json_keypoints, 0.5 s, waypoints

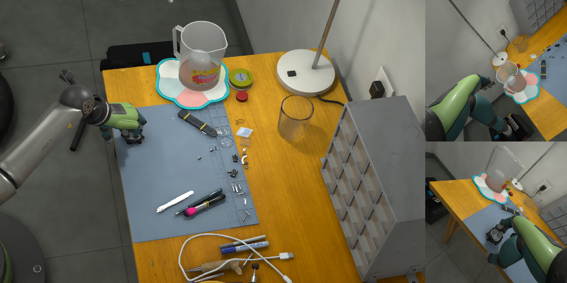R 518 28 769, 1 1 -100, 89 46 1, 44, tips 15 18 124, 23 77 126, 6 76 125, -10 40 66, -22 39 60. L 575 279 981, 0 0 -100, -100 -3 0, 96, tips 15 12 123, 21 -106 124, 4 -106 125, -13 -107 122, -28 -104 102. Camera 565 -1006 2131, 10 59 -80, 99 -5 9
{"right": {"points": [516.8, 27.3, 889.1, 490.0, 13.1, 768.6, 546.9, 42.7, 769.6], "thumb": [15.2, 17.7, 124.2], "index": [23.4, 77.4, 125.5], "middle": [6.0, 76.4, 125.2], "ring": [-9.9, 40.2, 66.5], "little": [-21.6, 39.4, 59.9]}, "left": {"points": [574.7, 279.5, 1100.5, 516.7, 277.6, 980.5, 632.6, 281.4, 980.5], "thumb": [15.0, 11.9, 123.1], "index": [21.1, -105.6, 124.2], "middle": [4.0, -106.2, 125.3], "ring": [-12.6, -106.9, 121.5], "little": [-28.2, -104.4, 102.2]}}

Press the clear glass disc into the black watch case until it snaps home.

{"right": {"points": [521.4, 29.0, 906.1, 493.4, 14.3, 786.0, 550.0, 43.8, 786.2], "thumb": [15.3, 17.6, 124.1], "index": [24.5, 74.4, 125.5], "middle": [6.2, 76.6, 125.4], "ring": [-9.8, 40.3, 65.9], "little": [-21.1, 39.3, 59.3]}, "left": {"points": [575.0, 279.5, 1100.2, 517.0, 277.6, 980.2, 632.9, 281.3, 980.1]}}
